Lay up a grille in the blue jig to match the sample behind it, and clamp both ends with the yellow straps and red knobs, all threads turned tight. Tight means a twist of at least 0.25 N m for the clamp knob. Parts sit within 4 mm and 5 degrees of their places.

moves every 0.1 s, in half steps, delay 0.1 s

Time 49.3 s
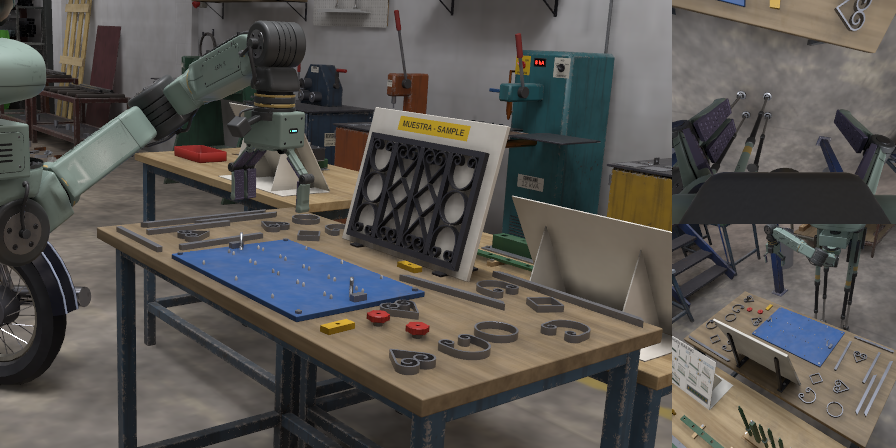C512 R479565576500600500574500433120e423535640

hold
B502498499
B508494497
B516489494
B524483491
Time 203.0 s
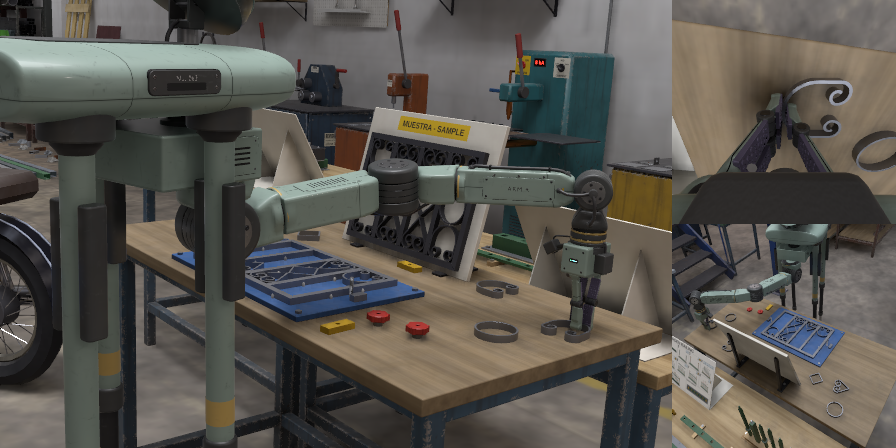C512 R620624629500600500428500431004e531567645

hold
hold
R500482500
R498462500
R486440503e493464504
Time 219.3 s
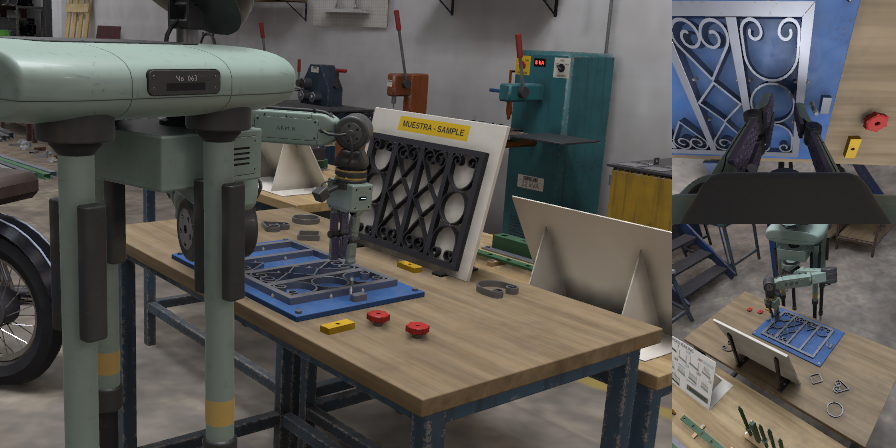C512 R515604667496600503561504421026e428547677

R628494506507498505500e645502533
R628500515507498505500e640492514
R628500523507498505500e636494503
R630500533509498502500e632496493
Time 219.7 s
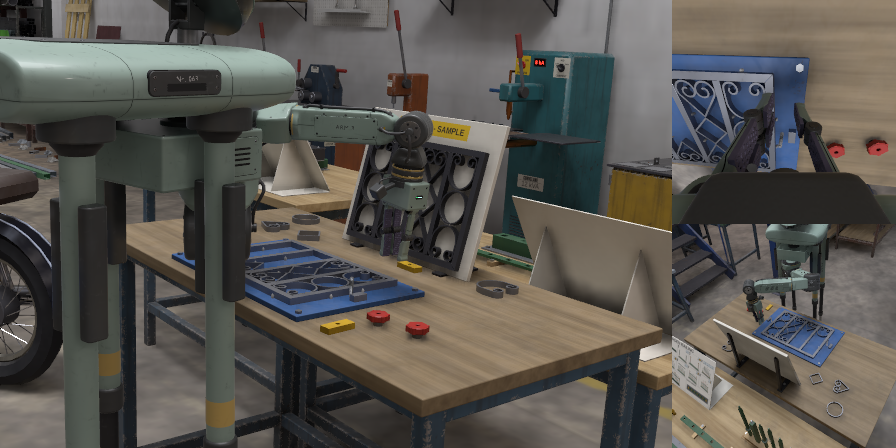C512 R544603669492599507562511422026e460546681

R624500540509500502500e621500483
R622500551509500502500e620508475
R620502559509498502500e620516469
R613508565509498502500e615524462
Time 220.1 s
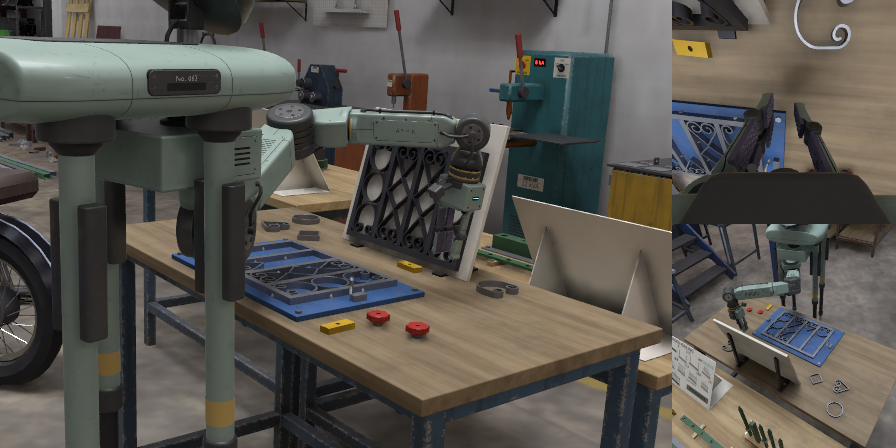C512 R570603679488599511562516423026e487548676

R600518564508500500500e605526458
R568532548508500500500e570520466
R540540532e543518480
R516540517
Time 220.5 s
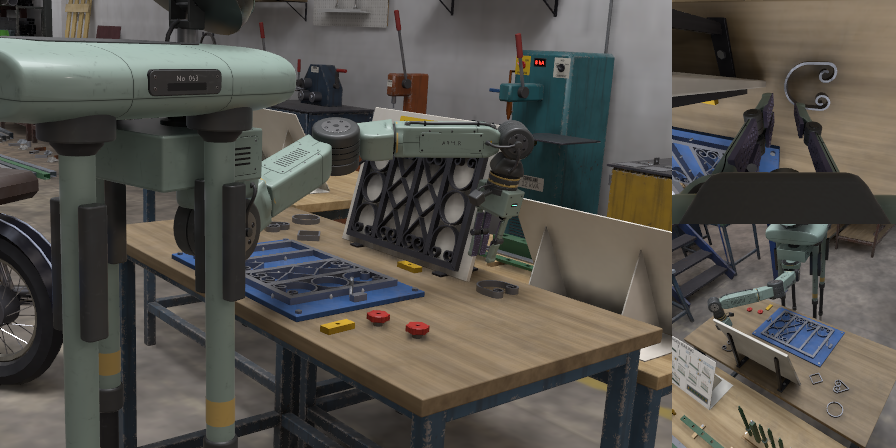C512 R586609689486598515562520424026e505554668

R504532509
R499518504
hold
R500502500
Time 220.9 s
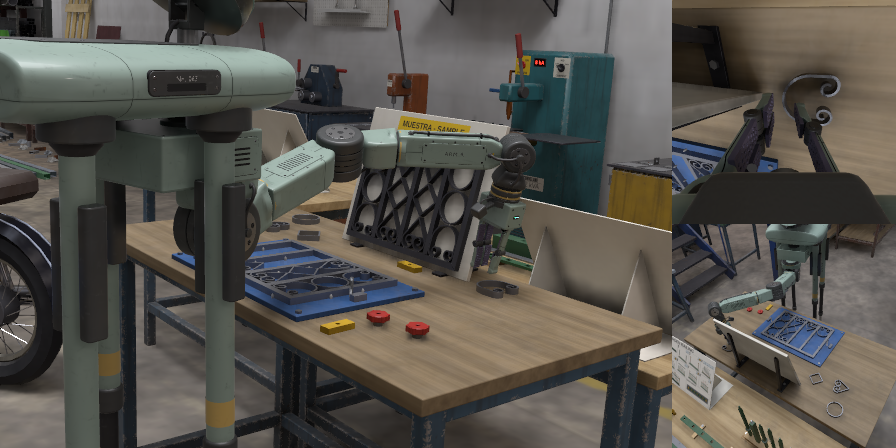C512 R586614690487598516562520424026e505556669

hold
hold
R497508505500500500490
R493518508
R493528508
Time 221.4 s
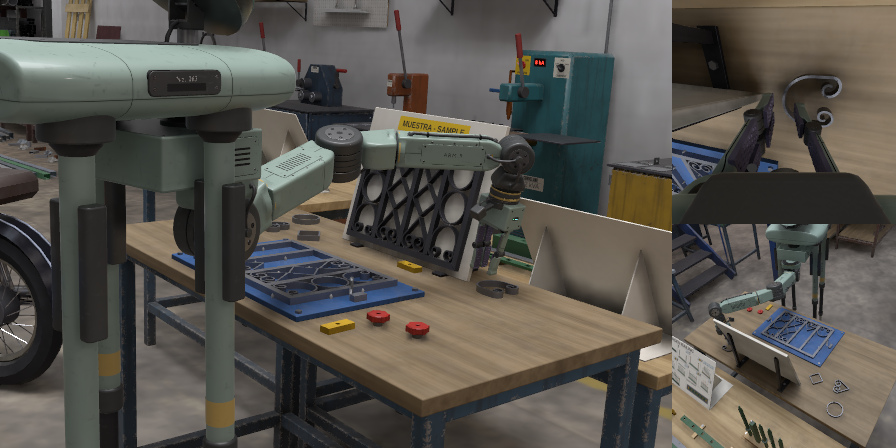C512 R586616691487598516562520424021e504557670

R495532505
R498530502
R500524500
R500514500
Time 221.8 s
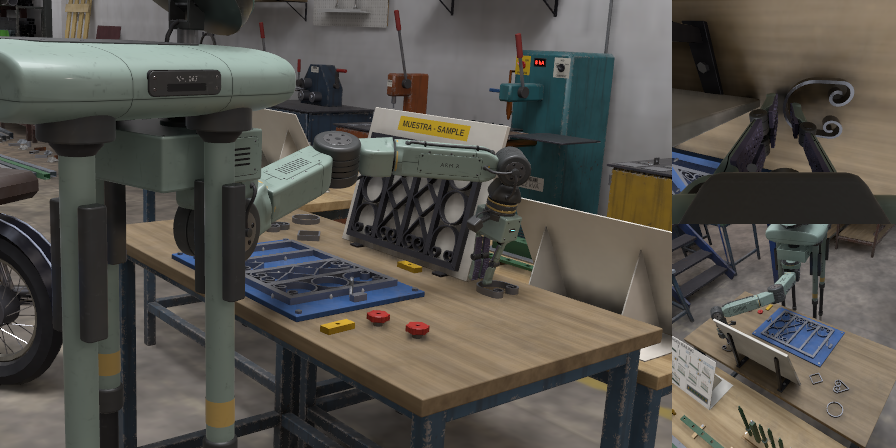C512 R585622692487598516562520424016e503560671

hold
R500502500
hold
hold
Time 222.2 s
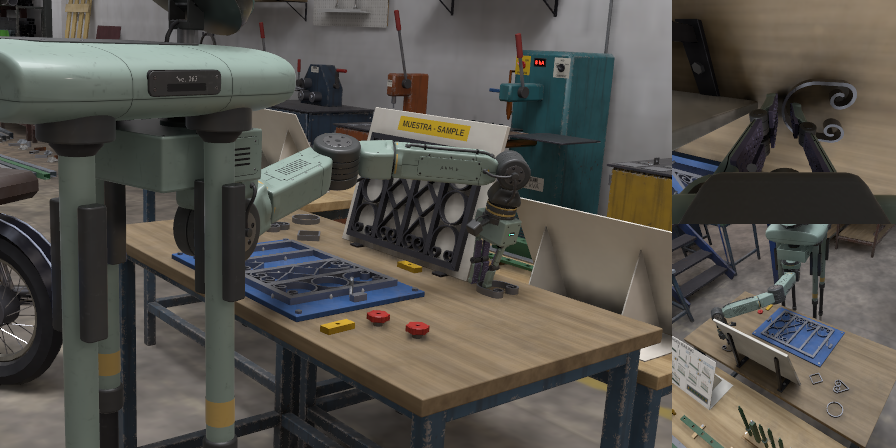C512 R585623692487598516562520424016e503560671

hold
R500498500500500502484
hold
R500500500
hold
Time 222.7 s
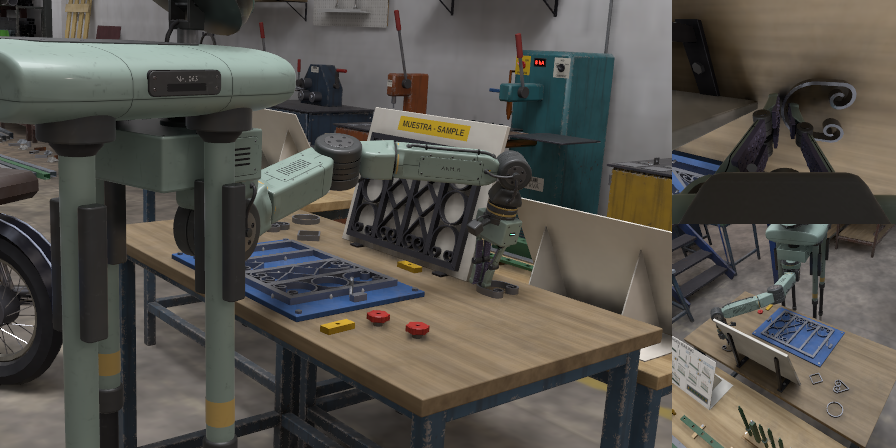C512 R585623692486598516562521424005e504560671

hold
hold
hold
hold
R500482500
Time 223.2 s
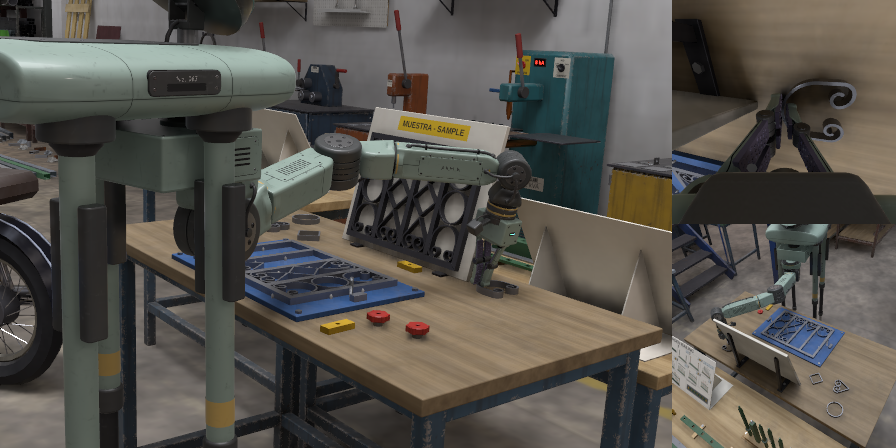C512 R585623692486598516562521424005e504560671

R498460498e499474494
R490440490e489462496
R475430479e474458504
R449438462e446454516
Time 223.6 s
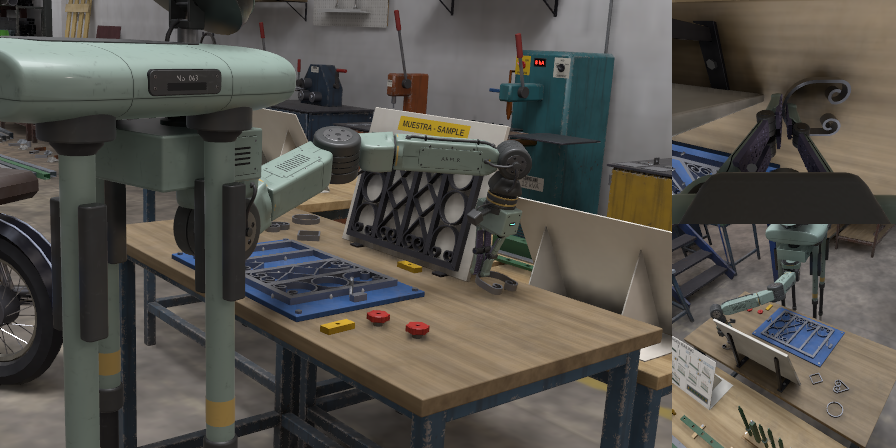C512 R584613690487598516562521424004e501553671

R424458445e421454524
R406478437e408462527
R393492432e401468524
R388500437e403484524
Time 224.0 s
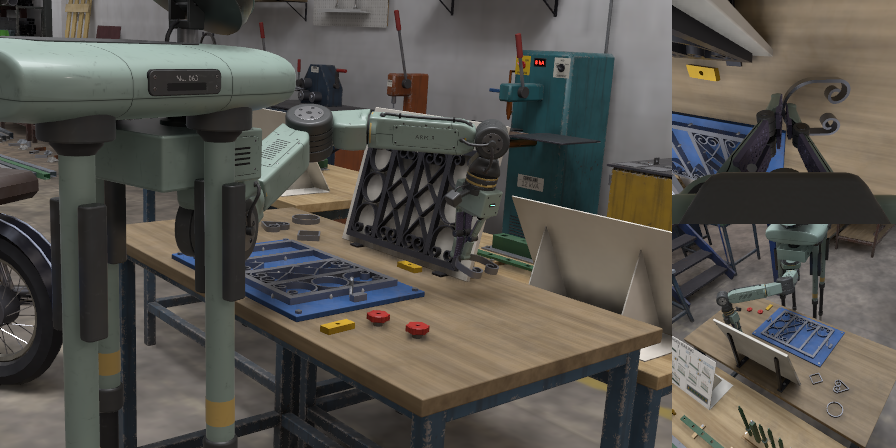C512 R566605679487598517562521424004e481544676

R383502442497498503500e402508528
R380500451496494501500
R379500461498486498500
R375500474499472496500
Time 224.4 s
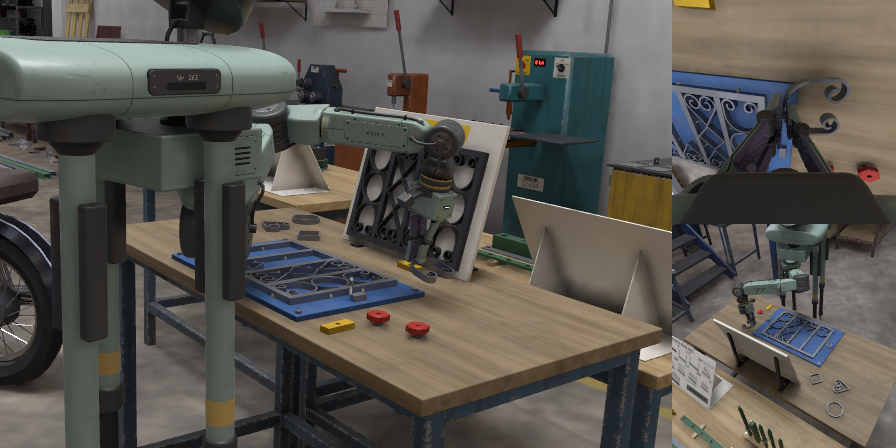C512 R541605667488598517564521426004e458544681

R375500489501460494500e374490485
R373500508501452494500e365492475
R377500527500450492500e361500463
R386500548500448492500
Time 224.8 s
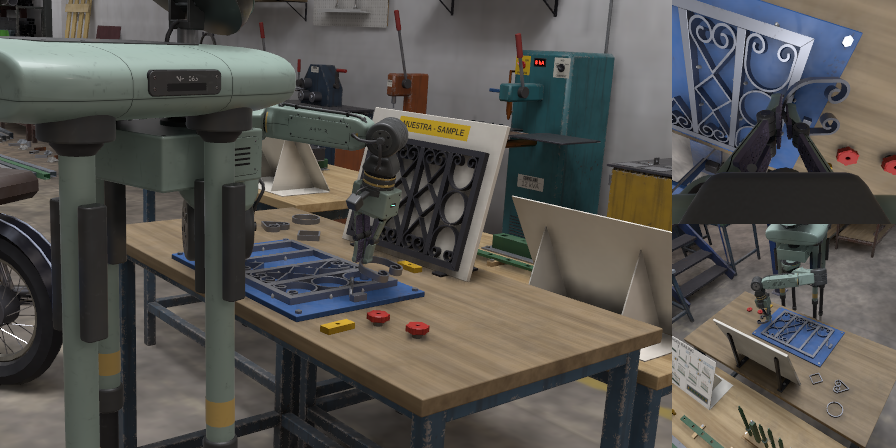C512 R514605667488598515584517449004e428543676

R394500567502444491500
R404500583502444491500e399516451
R412500593502444491500e420512452
R426500600504444491500e447512465
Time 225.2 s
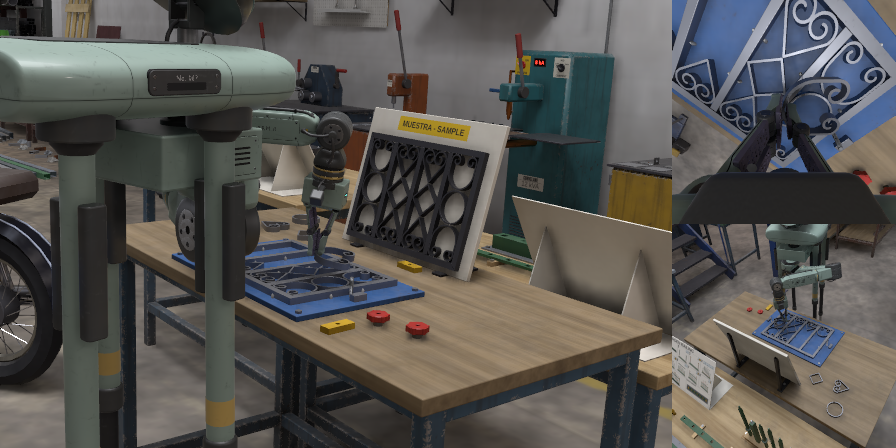C512 R491605682490599511599511488004e405547665

R436500608504444491500e464512477
R442500617503444493500e481510490
R448500618503448493500e498510502
R456502623505450493500e509512512
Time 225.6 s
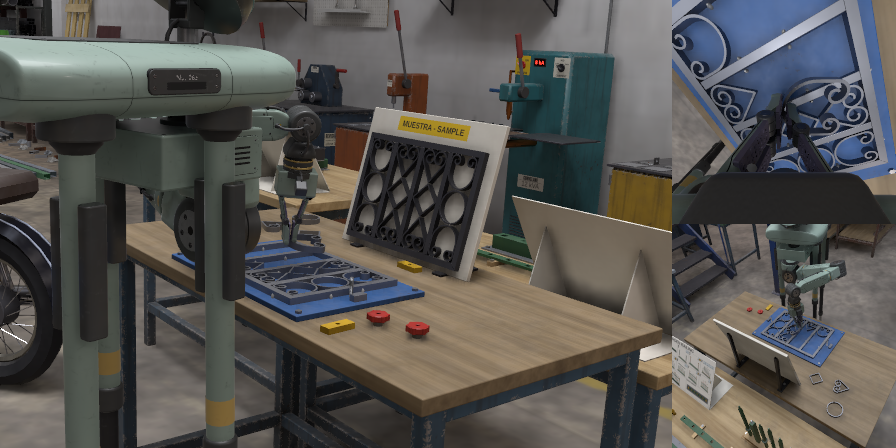C512 R477605706492599508596505529004e401549663

R461504621505452493500e519514522
R472514594503464495500e521512522
R482522567503474497500
R494522536504486499500
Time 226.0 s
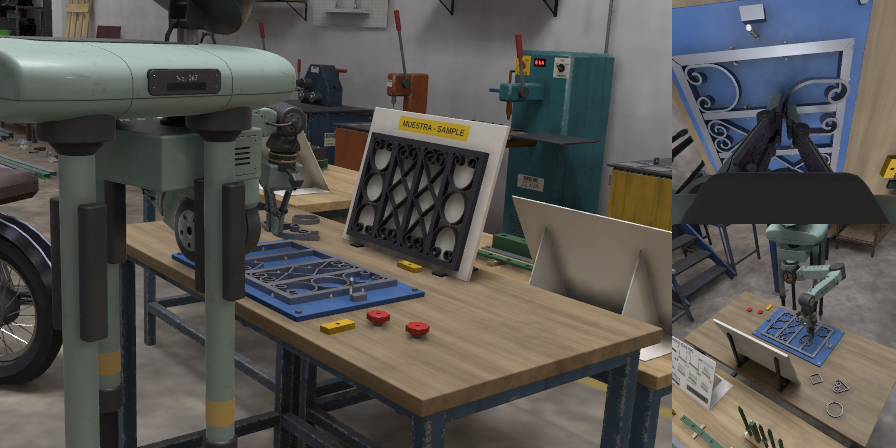C512 R470608728494600507582501557004e404552667

R499516513
R502508502
hold
hold
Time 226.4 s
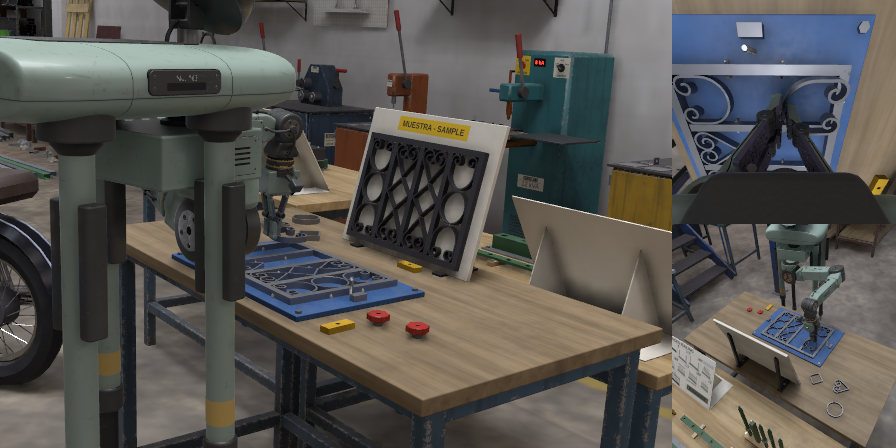C512 R469611731494599508580500560004e405554668

R500500500
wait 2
R500502500500500498500
R500506500
R500510500502500498500
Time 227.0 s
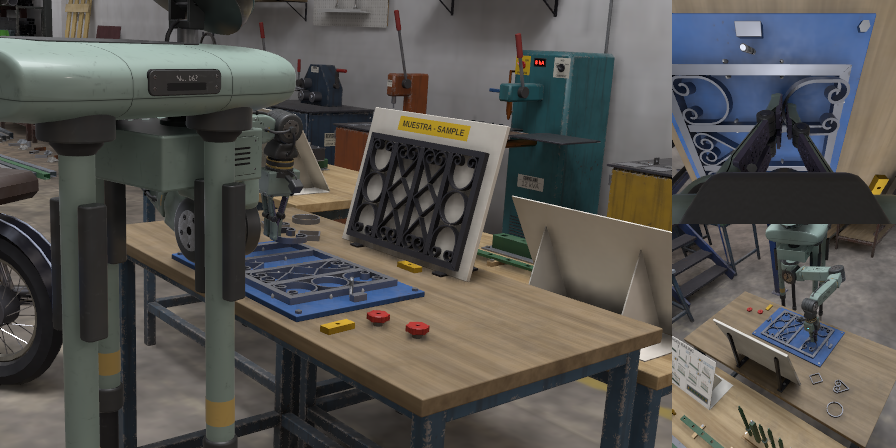C512 R469611731494600507580500560004e404554668

R500510500
R500510500502500498500
R500510500502500498500
R498510500502502498500
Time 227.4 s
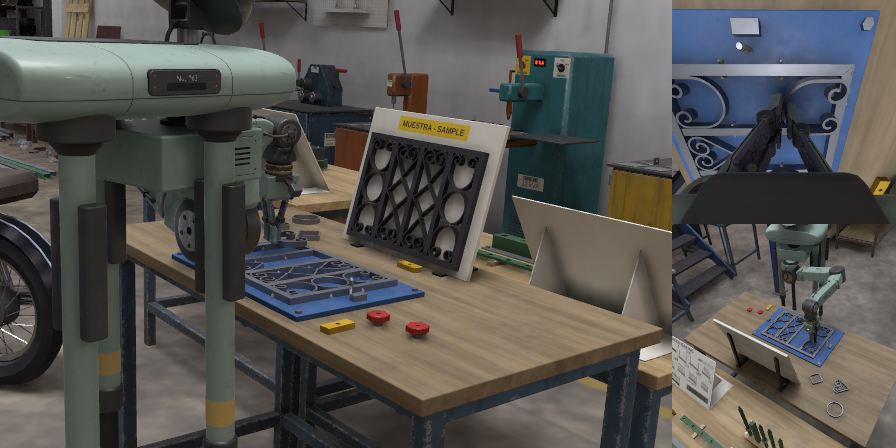C512 R469614731496600509580498560004e403556667

R498510500
R500508500
R502508498
R503508497
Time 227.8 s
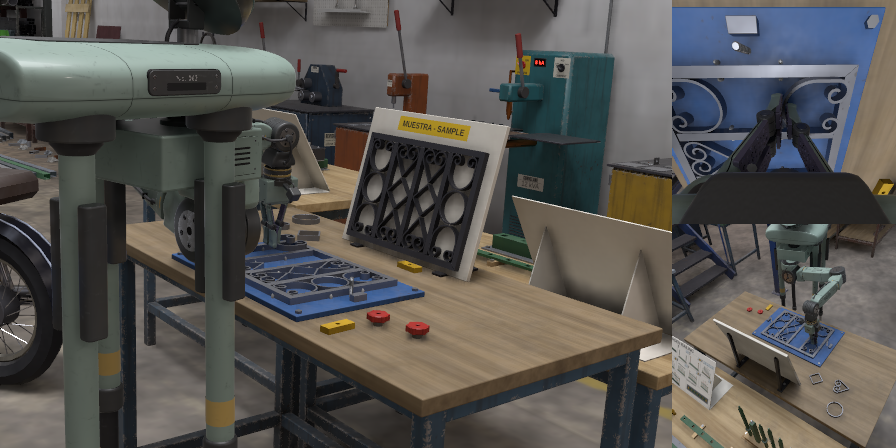C512 R469616731496600509580498559004e403557667

R502508498500500498500
R500508500497500497500
R498508502492500493500
R498508502490500492500
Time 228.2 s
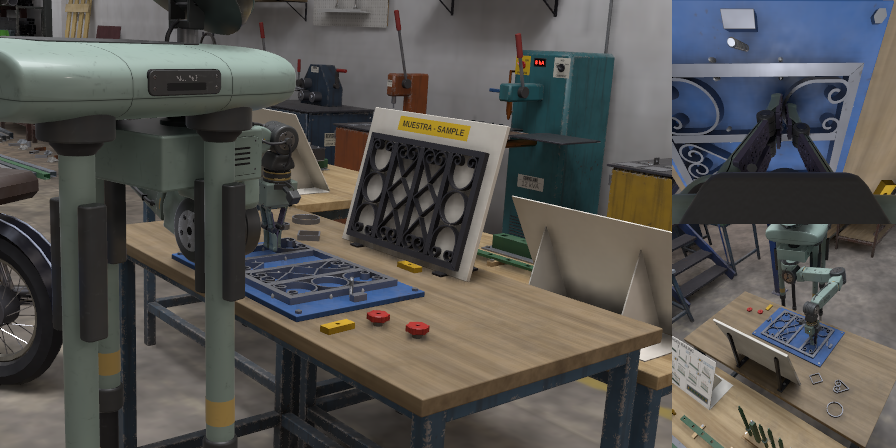C512 R469618731499600506580497560004e402559668

R498510502492500493500
R498508502495500497500
R498504502498500498500
hold
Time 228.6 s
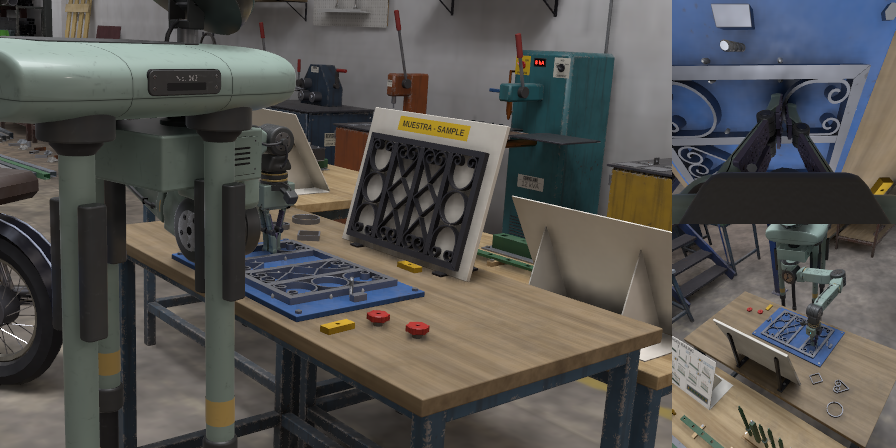C512 R469619732502600501580497560004e402562668

hold
R500502500500500500510
R500502500500500500508
hold
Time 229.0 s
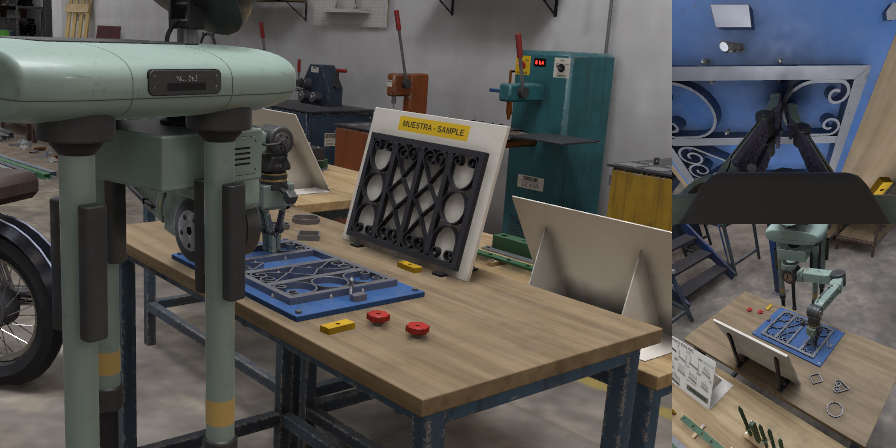C512 R469620732502600501580497560013e402562668

hold
hold
hold
R500488500498500502500
R500472500497500505500e513476503
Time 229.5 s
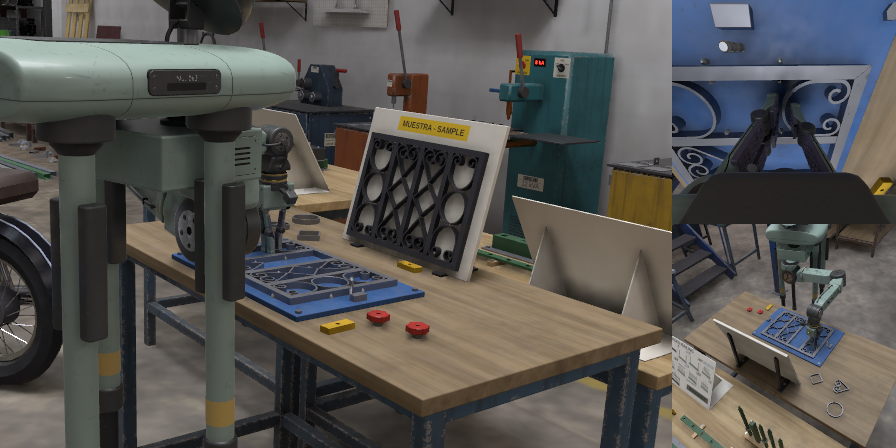C512 R469619732502600501580498560014e403562669

R500450500e512466499
R500434500e509466496
R500438500e507472496
R500456500e508478498
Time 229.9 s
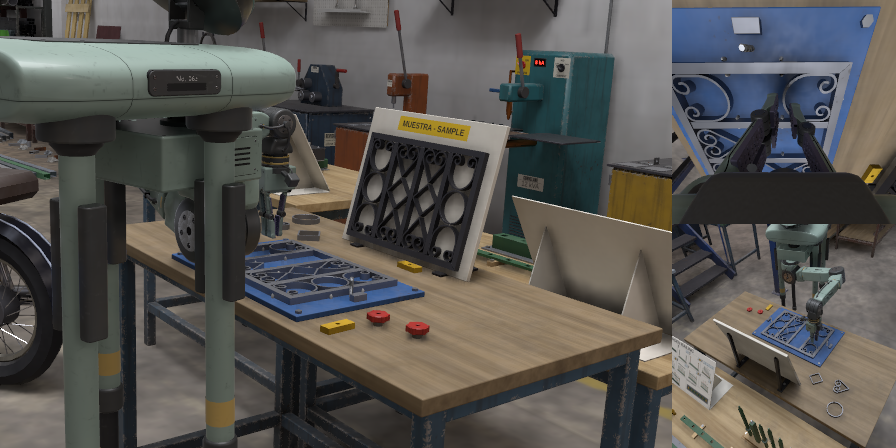C512 R469607732500600500580500560014e405555668

R500476500
hold
R500500500
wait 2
B501502500
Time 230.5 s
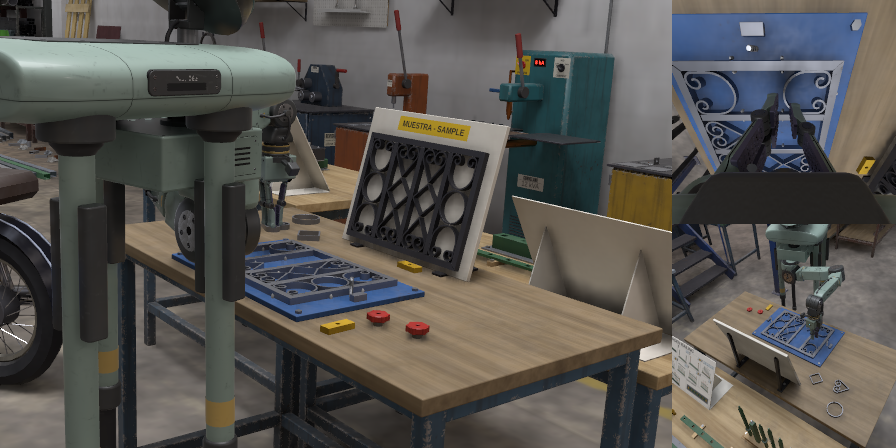C512 R469604731500600500580500560014e405553668

B502506500
B503510500
B505514500
B506518500
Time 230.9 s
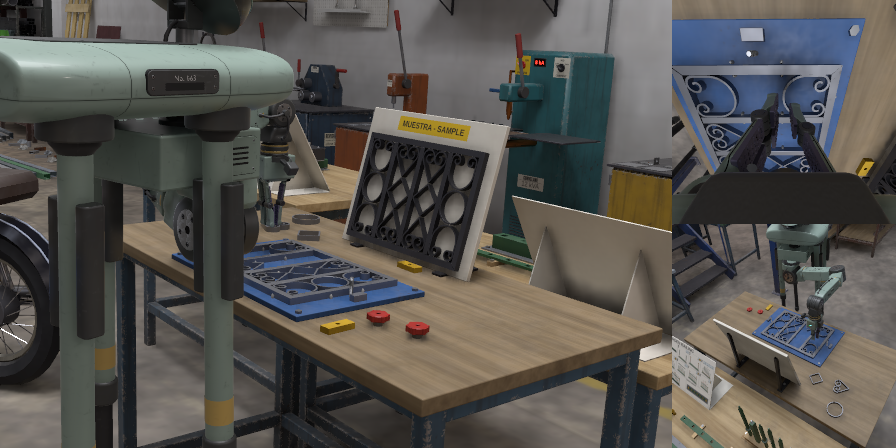C512 R467604734500600500580500560014e403553671

B508522500
B509525500
B510528501
B511532501
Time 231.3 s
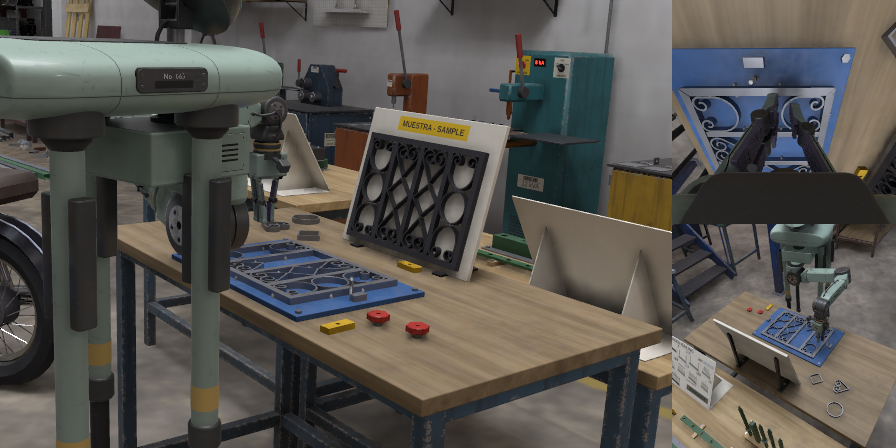C512 R462604743500600500580500560014e397553681

B512535500
B513537500
B514538500
B514540500
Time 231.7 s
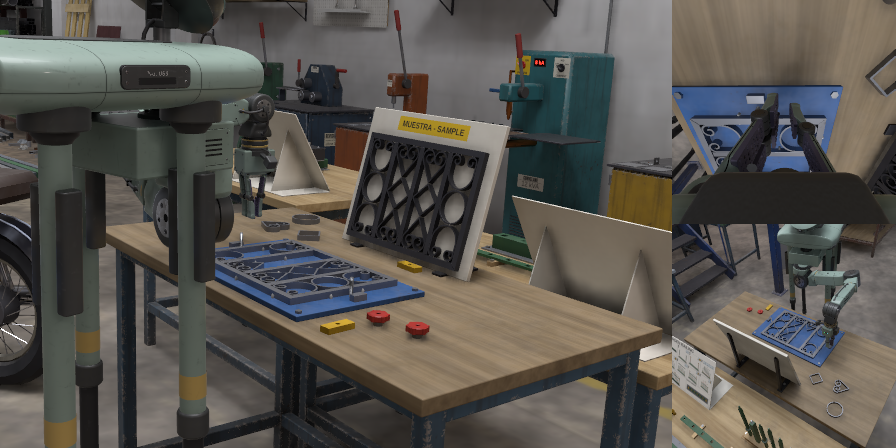C512 R453604757500600500580500560014e388553695

B515543500
B515543501
B515544501
B515544500
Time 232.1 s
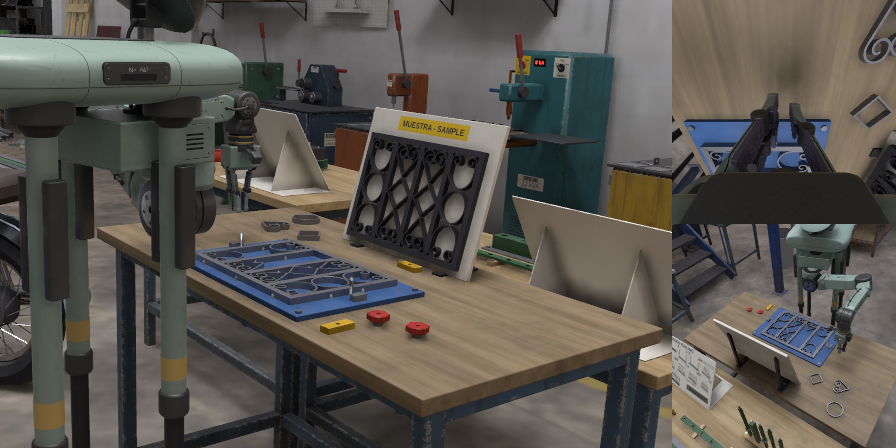C512 R442604774500600500580500560014e377553712

B515543500
B515543500
B515543500
B515542500
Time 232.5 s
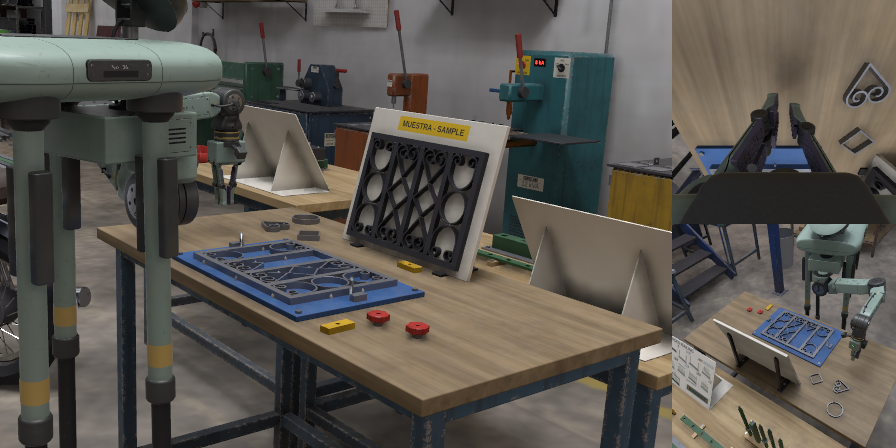C512 R431604790500600500580500560014e366553729

B514540501
B513537501
B512535500
B511532500
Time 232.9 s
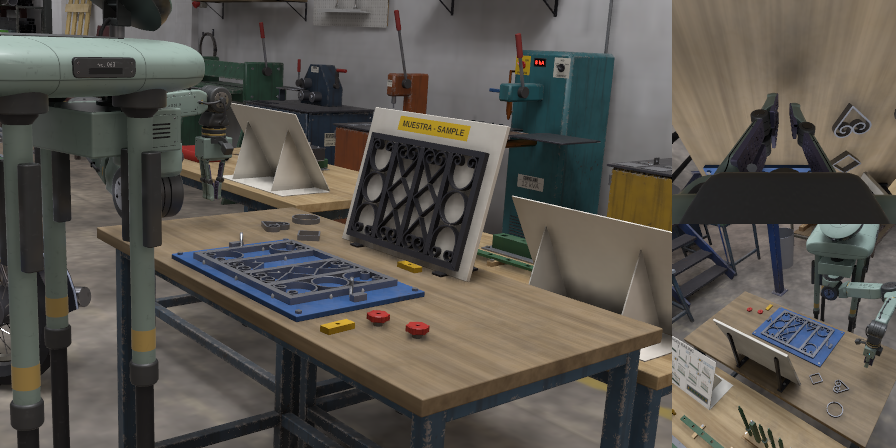C512 R421604806500600500580500560014e357553744

B510529500
B509526500
B508523500
B507520500
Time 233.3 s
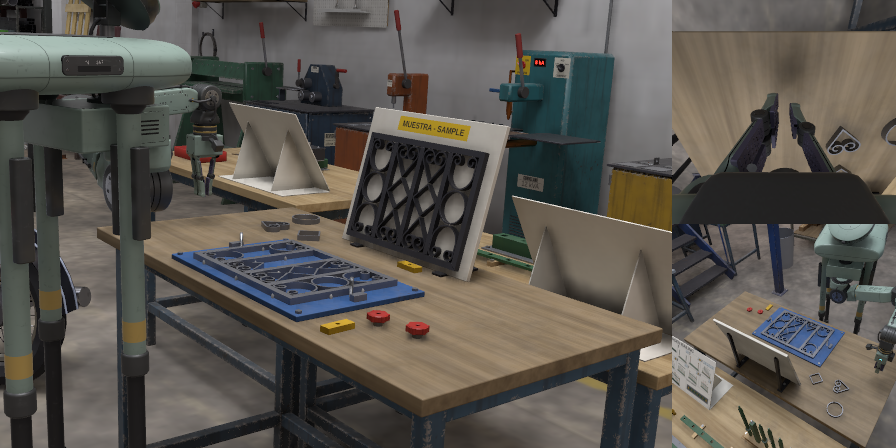C512 R414604817500600500580500560014e350553754

B505515500
B504511500
B503507500
hold
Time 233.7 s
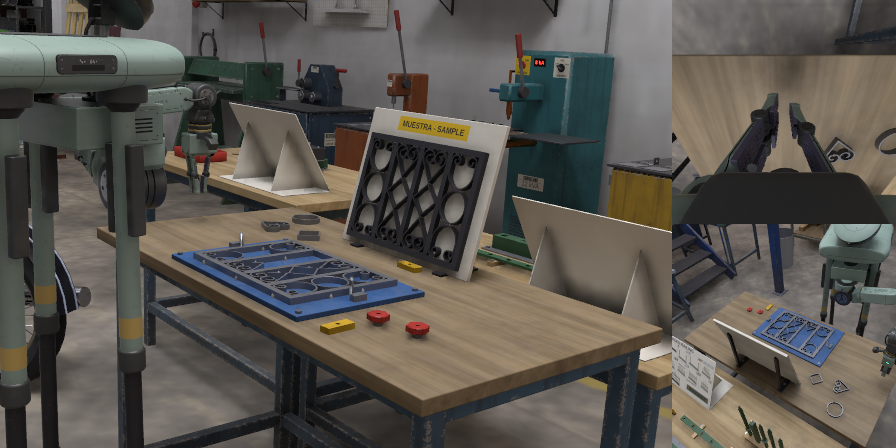C512 R411604822500600500580500560014e347553759

hold
hold
R517500502500508500510
R539502508500518500500
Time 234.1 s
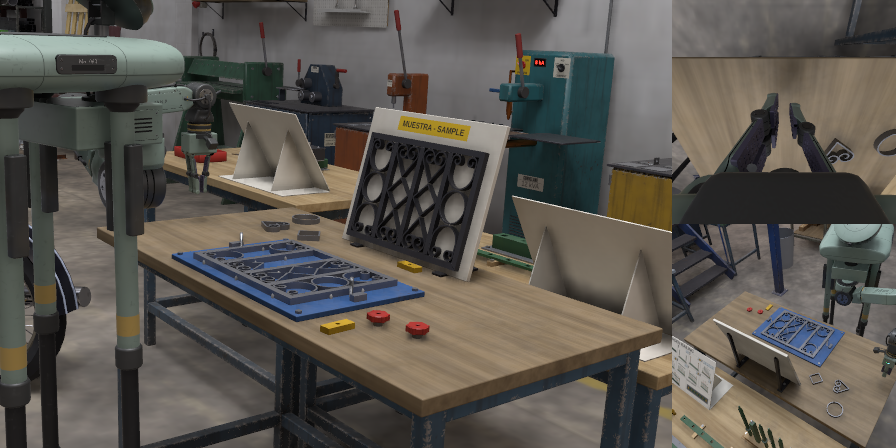C512 R411604823500600500580500559014e348553760

R571502515500536500500
R598504519500552500500
R615504521500564500500e590508547
R619504521500572500500e600506543
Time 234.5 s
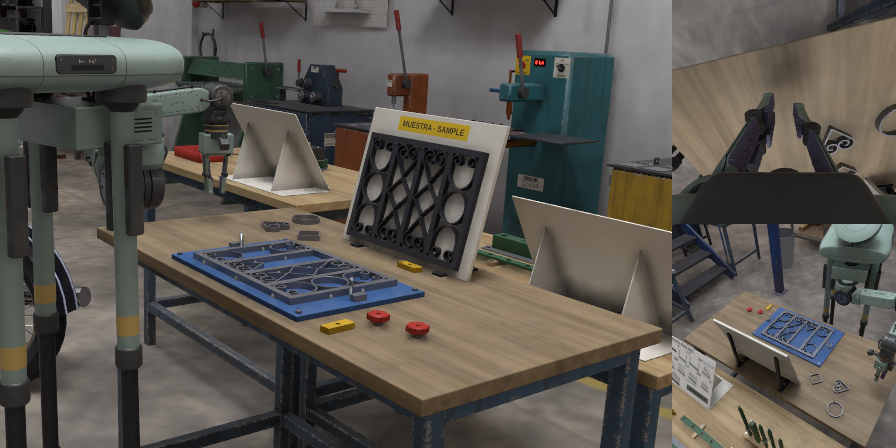C512 R428604826500600499595500532024e363556769

R620504523502578500500e605508538
R620506523502578500500
R622504522502578500500
R620506523502576500500
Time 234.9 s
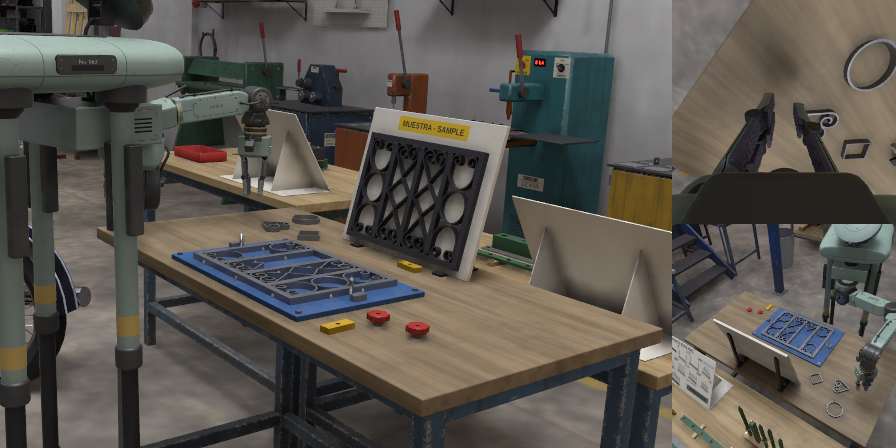C512 R454605831500600499597500475024e388558776

R618508523502574500500
R612516522502568498500e626510495
R585526516502552500500
R554532511504536499500
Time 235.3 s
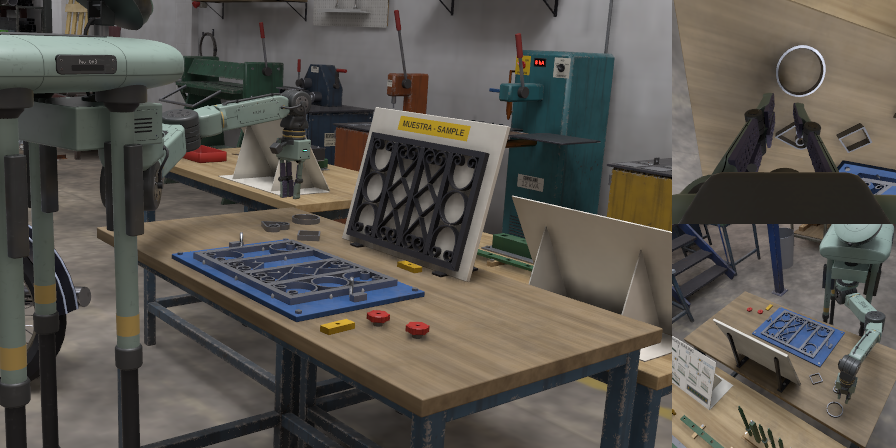C512 R479608835500600498571499430024e415562775

R528530508504522499500
R509522504502512500500
R502512502
hold
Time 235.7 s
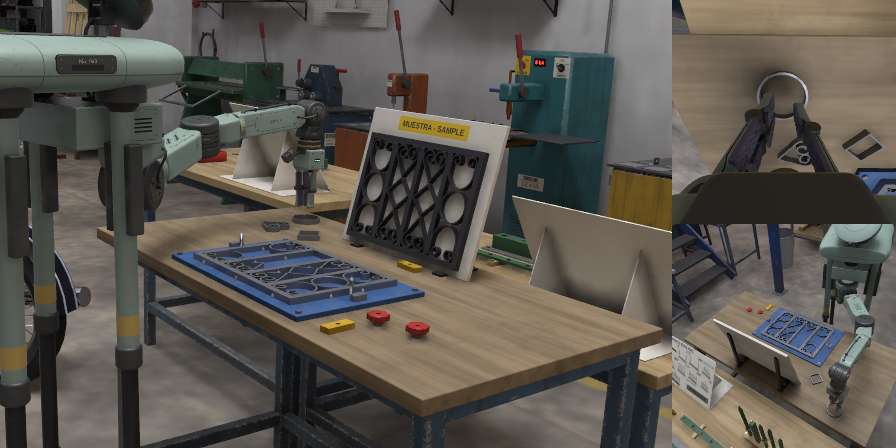C512 R484614836499600500560500420024e419564775

hold
hold
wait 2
R502508500
R502518498
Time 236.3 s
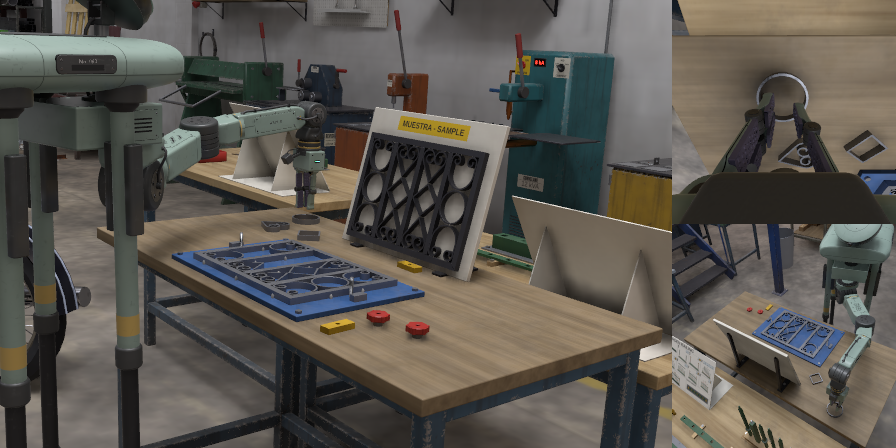C512 R484614836500600500560500420024e419565775

R502528498
R502534498
R502530500
R500524500
